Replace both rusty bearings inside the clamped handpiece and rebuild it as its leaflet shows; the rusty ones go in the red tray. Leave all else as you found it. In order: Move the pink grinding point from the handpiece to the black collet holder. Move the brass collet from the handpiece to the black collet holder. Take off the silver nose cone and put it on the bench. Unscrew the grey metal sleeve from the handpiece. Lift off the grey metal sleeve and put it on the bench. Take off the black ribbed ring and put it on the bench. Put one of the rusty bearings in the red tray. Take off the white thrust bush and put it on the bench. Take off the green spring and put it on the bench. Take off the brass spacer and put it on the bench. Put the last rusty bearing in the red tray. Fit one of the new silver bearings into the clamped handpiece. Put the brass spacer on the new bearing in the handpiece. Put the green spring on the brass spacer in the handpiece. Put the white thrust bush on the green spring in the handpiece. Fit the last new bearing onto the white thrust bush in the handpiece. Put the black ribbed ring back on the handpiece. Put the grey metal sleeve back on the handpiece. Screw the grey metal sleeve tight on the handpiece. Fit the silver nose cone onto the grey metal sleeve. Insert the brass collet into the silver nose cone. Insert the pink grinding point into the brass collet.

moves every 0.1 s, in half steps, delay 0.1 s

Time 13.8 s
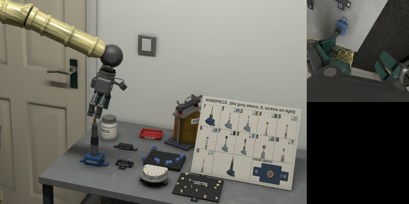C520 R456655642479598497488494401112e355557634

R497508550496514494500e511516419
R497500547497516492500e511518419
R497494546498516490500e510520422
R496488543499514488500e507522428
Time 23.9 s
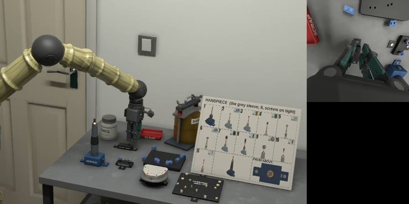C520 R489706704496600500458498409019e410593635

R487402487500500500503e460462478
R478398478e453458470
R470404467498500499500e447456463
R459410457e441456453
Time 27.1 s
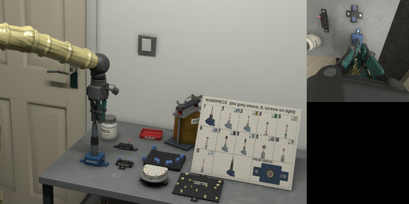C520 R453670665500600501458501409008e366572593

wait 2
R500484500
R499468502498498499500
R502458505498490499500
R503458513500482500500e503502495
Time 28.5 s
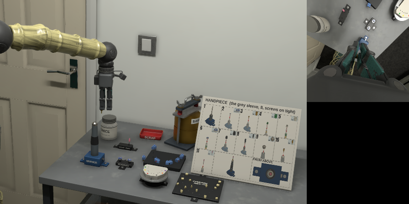C520 R460662681501600499509499400008e376576598

R517512542500460500500
R517514542500462500500
R518518540498462499500
R518518540498462499500
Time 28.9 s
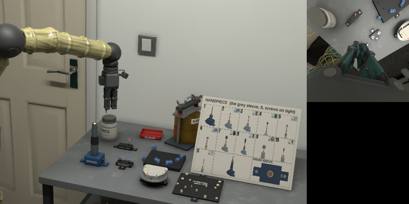C520 R464664690501600498537498407008e385579602

R516520539500460500500e539524515
R514524538500460500500e540526513
R516528535498462499500e537526516
R514528534498462499500
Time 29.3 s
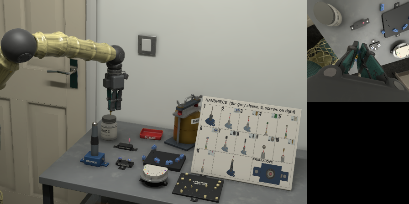C520 R468669698502600497563497422008e393584607

R514530534500460500500
R513534531500460500500
R513536529498462499500
R511536528498462499500
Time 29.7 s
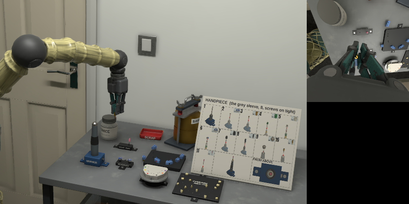C520 R471676705503600497583496444008e401589611

R509538527498462499500e533530510
R509540522497462501500
R510544516497462501500
R507544517499460502500
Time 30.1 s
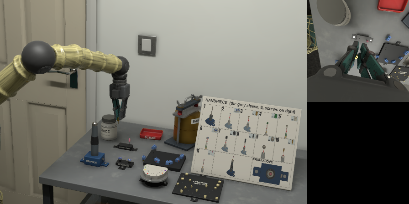C520 R473685710503600496595495469008e408595614

R504544515500460500500
R504546511498462499500e527532500
R503544508497462501500
R503546508497460501500
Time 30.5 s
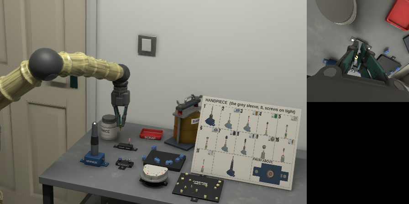C520 R474694713504600496600496498008e413602616

R502546505497462501500
R501544503497464501500
R500538500500474500500
R500528500500488500500e511518496
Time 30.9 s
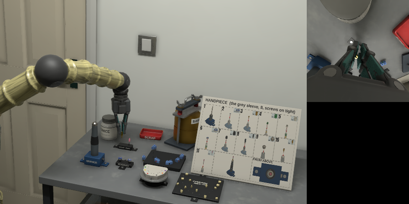C520 R474704714505600495597497526008e418608616

R497514501500496500500e505510498
R499504502e503504499
hold
hold
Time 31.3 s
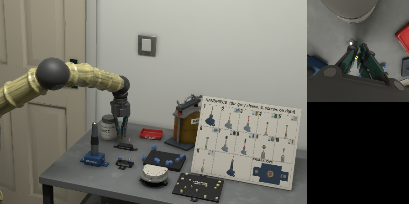C520 R474707714505600495596497529008e419610616

R501512498
R503522499
R503524499
R500518500
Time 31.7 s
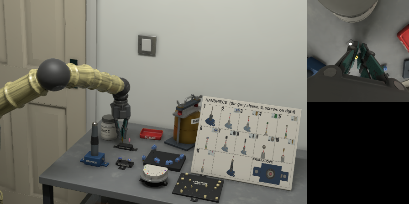C520 R475710713505600495596497529008e420611616

R500512500
R500510500
R500508500
hold
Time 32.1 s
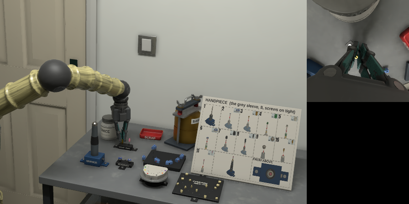C520 R475713713505600495596497529008e421612616

hold
hold
R500506500
R500514500
R500516500
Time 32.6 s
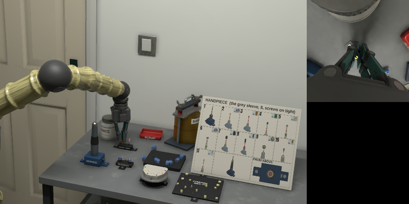C520 R475714713505600495596497529008e421612616

R500510500
R500510500
hold
hold
R500506500e504510496
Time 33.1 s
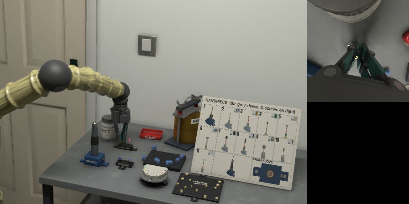C520 R475715713505600495596496529008e421612617

R500504500500500500513
hold
hold
hold
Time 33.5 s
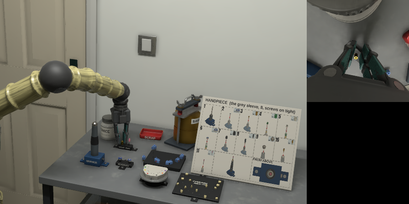C520 R475715713505600495596496529021e422613617

R499494502
R499482502
R500466500500502500500
R500448500500514500500
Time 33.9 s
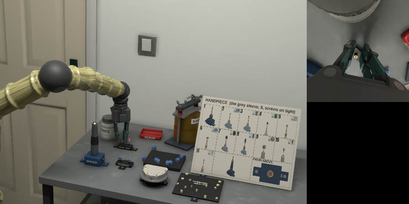C520 R475713713505600495596496529021e421612617

R499432502501528498500e479468498
R499424502501536498500
R498424499500538500513
R498426499500538500500
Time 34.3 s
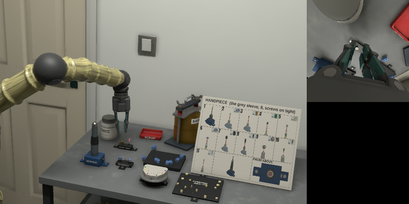C520 R475698713505600495600495508021e417606616

R499426502501538498500e473464505
R499424502501538498500e474468503
R498424499503538499500
R497426496502536501500
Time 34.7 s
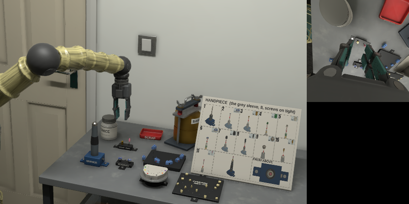C520 R475682713504600494598495480034e411598618

R495426493500538500500
R492428485501538498500e466466496
R488434474501538498500e463470484
R481446457502538501500e461472471
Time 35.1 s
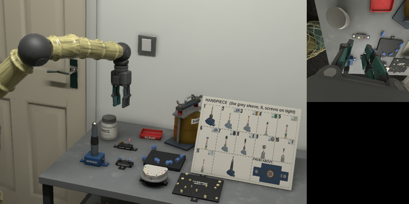C520 R473667711503600495588495453034e404590618

R476460445502536501500e458472459
R470474438501536498500e455476451
R468484435501538498500
R466492434502538501500
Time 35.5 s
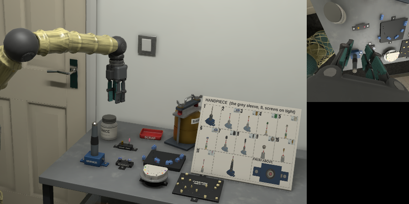C520 R468659699502600495572495431034e395584610

R469494433502538501500
R469496433502538501500
R469498433502538501500e455492446
R467500432502536501500e455494446
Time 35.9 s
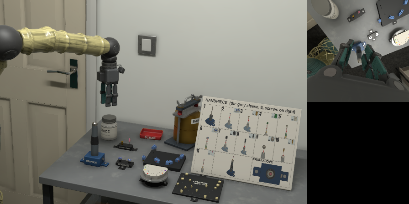C520 R461658684501600497549497413034e384580598

R469504433500536500500e453494450
R471510441500538500500
R475520452502538501500
R485534468502538501500
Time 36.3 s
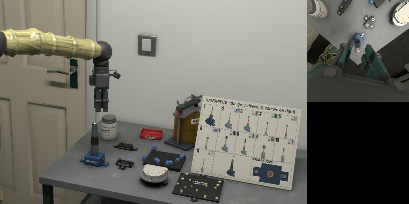C520 R455660671501600498523498403034e374579587

R494544486502534501500
R499540497500526500500e503500504
R499528502500516500500e505502503
R500512500
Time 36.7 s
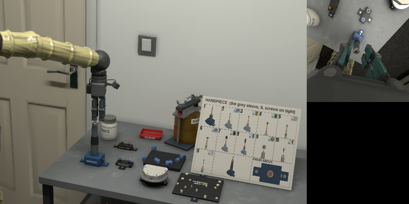C520 R453668668500600499501499400034e371579586

R500504500
hold
R499500502
hold
hold
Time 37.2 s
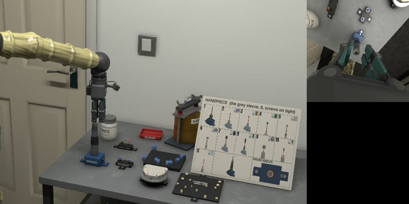C520 R453669667500600500499500400034e372579586

hold
R499498502
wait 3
R499514502
R499528502
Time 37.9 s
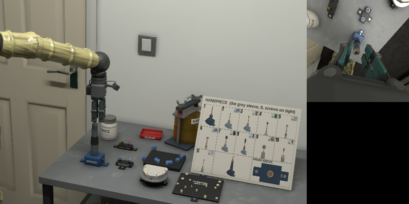C520 R453669668500600500500500400034e372579586

R500530500
R500522500
R500510500
R499502502
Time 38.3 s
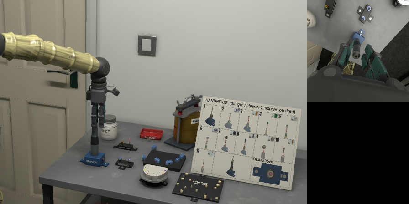C520 R453675667500600500500500400034e373579586

hold
R499500502501500498465
hold
R500498500500500500500
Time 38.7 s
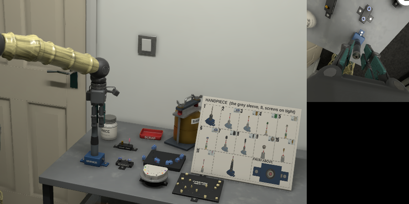C520 R453675668500600500500500400022e373579586

hold
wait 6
R500492500
R500488500
R500484500
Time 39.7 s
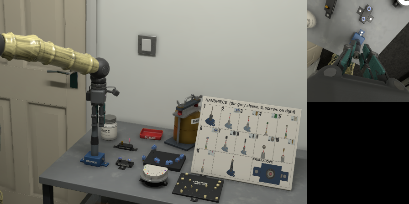C520 R453675668500600500500500400021e373579586

R500480500
hold
hold
hold
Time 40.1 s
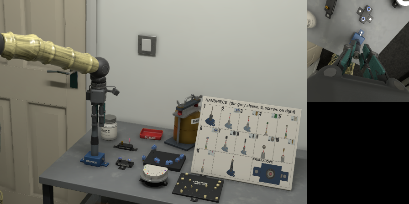C520 R453675668501600500499500400021e373579586

R499468502e496500496
R499450502e489496495
R498434499500508500500e479488501
R493440496500518500500e473482505
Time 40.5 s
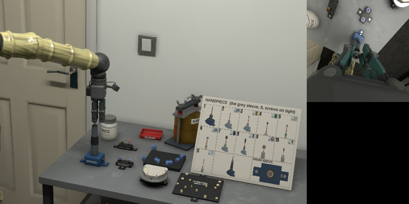C520 R453668667500600500499500400021e372579586

R476458486500528500500e457480496
R456474471500534500500e445484481
R440490459500538500500e448506452
R435504456499538502500e461528425
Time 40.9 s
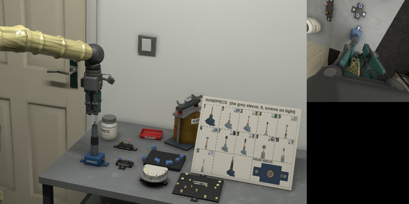C520 R447660663501600500477500403021e363575584

R437522455499538502500e476544414
R440536459499538502500e485554414
R449548468499538502500e498560423
R459562475500538500500e512564432
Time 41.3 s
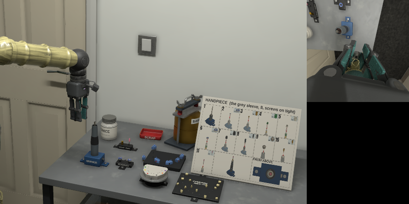C520 R433666654501600500451500413021e356583567

R473574482500538500500e525566441
R482578487502538501500e533566452
R488578492501538503500e540566460
R493578496500538500500e544568466
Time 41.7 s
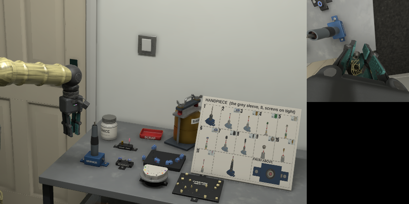C520 R428681650500600500428500430021e361597554

R496580498500536500500e540560473
R496582498500536500500e529534490
R498582499500538500500e524512505
R499578502501538498500e522502513
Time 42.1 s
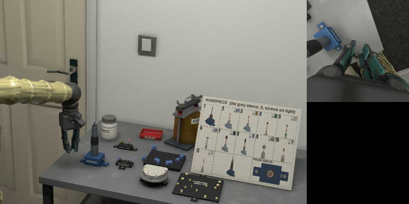C520 R427699649500600500412500453021e369608549

R499570502501538498500e522502513
R497564501500534500500e522502513
R500550500500520500500e520504510
R502534501e515504505
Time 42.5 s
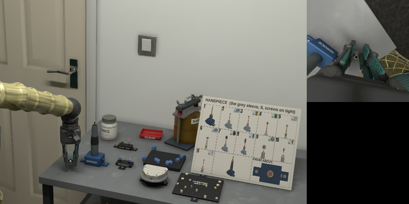C520 R427714649500600500403500477021e374609552

R499520502e510504503
R498514499
hold
hold
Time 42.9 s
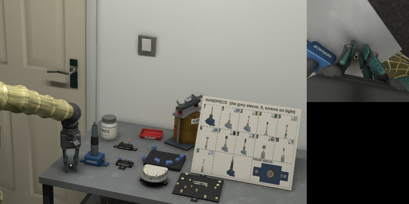C520 R427718649500600501402500478021e376610553

R500500500500500500500
hold
hold
hold
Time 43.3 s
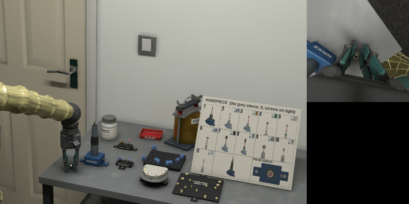C520 R427718649500600501402500478021e376610553

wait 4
R500500500500500500512
hold
hold
hold
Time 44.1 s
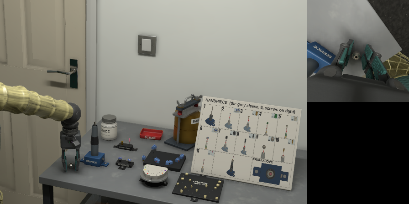C520 R427718649500600501402500478033e376610552

hold
R499490502
R499478502498500499500
R499454502498504499500
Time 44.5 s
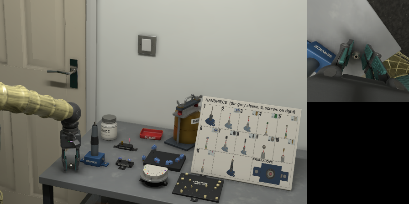C520 R427717649500600501402500478033e376610552

R498428504499512502500e470480496
R499408502500518500500e462478495
R500396500500518500505e456472498
R501388503500518500500e457466505
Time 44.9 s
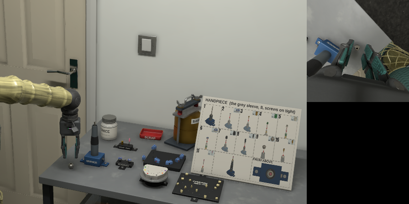C520 R427701649501600500401501487034e369605552

R504386506499520502500e463464511
R512390513499520502500e473460522
R523394521499520502500e485454535
R539406533500520500500e503450553
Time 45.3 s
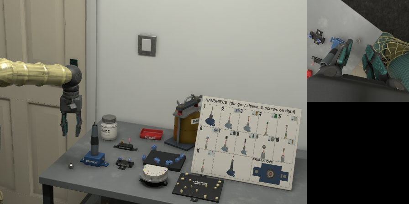C520 R429677651500600500400500502038e361598554

R558426549498518499500e525448571
R569454559498520499500e542454581
R573480561500520500500e549464580
R561506548500520500500e546476565
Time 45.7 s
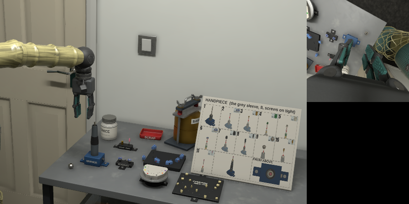C520 R441663661500600500401500516038e365587567

R543524535500518500500
R526532520501516498500
R510530507501510498500
R502520501
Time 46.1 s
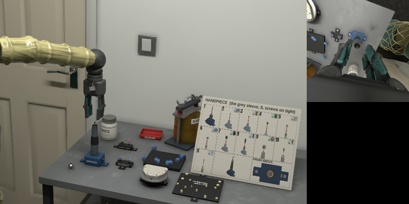C520 R449667668500600500404500529038e373584579

R498508499500502500500
R499502502
hold
hold
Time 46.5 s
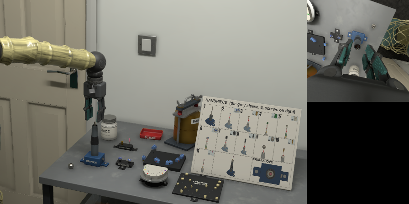C520 R449669668500600500405500530038e373583579

hold
hold
hold
R500502500
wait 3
